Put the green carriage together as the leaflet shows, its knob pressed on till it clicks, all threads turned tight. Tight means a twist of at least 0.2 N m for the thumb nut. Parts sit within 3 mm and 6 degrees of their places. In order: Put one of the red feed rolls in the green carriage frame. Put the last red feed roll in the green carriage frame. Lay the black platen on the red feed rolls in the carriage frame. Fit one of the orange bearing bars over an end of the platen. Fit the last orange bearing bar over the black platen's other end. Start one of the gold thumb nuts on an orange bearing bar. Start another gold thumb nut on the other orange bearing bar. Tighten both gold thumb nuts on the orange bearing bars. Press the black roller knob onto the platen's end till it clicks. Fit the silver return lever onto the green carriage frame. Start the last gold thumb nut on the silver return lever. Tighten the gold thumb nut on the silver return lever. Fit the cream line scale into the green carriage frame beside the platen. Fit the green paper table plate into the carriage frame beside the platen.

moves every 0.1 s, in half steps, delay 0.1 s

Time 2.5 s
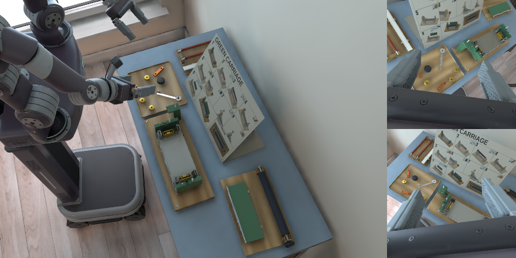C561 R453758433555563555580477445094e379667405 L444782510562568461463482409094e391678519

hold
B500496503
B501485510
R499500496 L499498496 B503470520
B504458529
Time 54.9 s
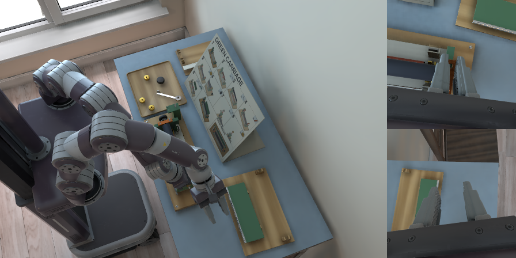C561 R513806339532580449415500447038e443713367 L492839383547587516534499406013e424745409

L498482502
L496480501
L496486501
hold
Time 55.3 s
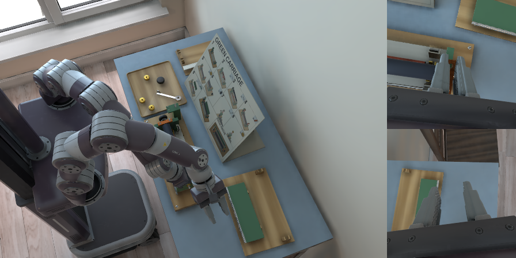C561 R513806339532580449415500447038e443713367 L492836383547587516534499406013e424743410

L498498502
hold
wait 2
L496498503
hold
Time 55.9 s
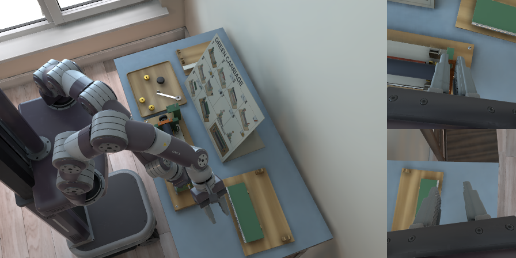C561 R513806339532580449415500447038e443713367 L491836383547587516534499406013e424743410

hold
hold
L498506502
L498514502
L498516502
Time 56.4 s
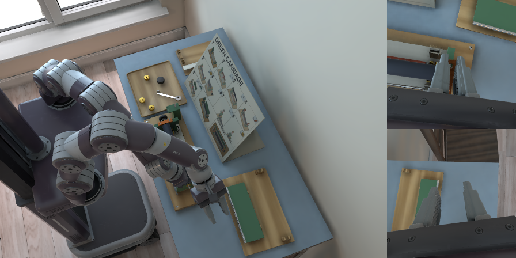C561 R513806339532580449415500447038e443713367 L492837383547587516534499406013e424743410

L498512502
L498506500
hold
hold
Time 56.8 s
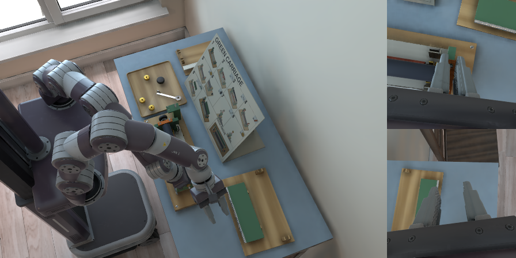C561 R512806339532580449415500447038e443713367 L492839383547587516534499406013e425745409

hold
L498508502
L498520502
L498520502
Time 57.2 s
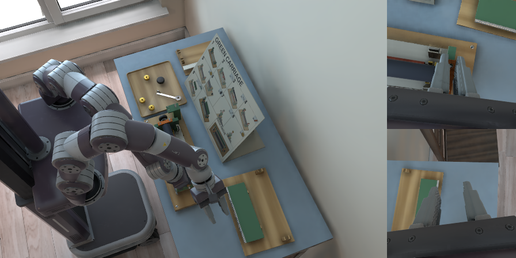C561 R512806339532580449415500447038e443713367 L492841383547587516534499406013e425746409

L498512500
hold
hold
hold
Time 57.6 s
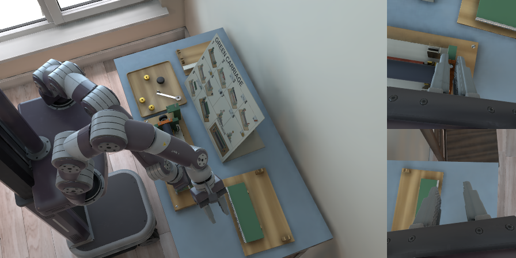C561 R512805339532580449415500447038e443713367 L492843383547587516534499406013e425747408

L498504502502500500510
L496496503500500500506
L495466507500498500500
L489436520
L473440557502494498500
